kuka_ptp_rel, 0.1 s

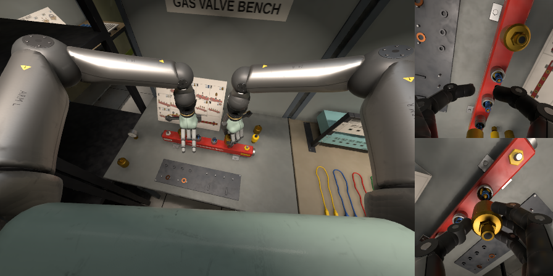R joints 96 22 -111 98 -70 3 -50, 510 -87 172, -1 1 -100, -81 -59 0, 38, tips 0 -24 143, 23 19 145, 0 31 147, -23 21 145. L joints 98 23 -112 99 -70 4 -15, 515 98 179, 0 -1 -100, 100 0 0, 22, tips 0 21 129, 23 -103 129, 0 -19 131, -23 -99 132. Torso joints 895. Base. Head 2 57. Camera 127 3 748, 54 2 -84, 4 -100 0

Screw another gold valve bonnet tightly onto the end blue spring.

R: PTP_REL {A1 -0.07, A2 0.68, A3 -0.31, A4 -0.46, A5 0.23, A6 0.05, A7 -1.13}
R: GRIP(23.1)
L: PTP_REL {A1 0.00, A2 -0.06, A3 0.00, A4 -0.05, A5 -0.02, A6 0.01, A7 0.02}
L: GRIP(22.5)
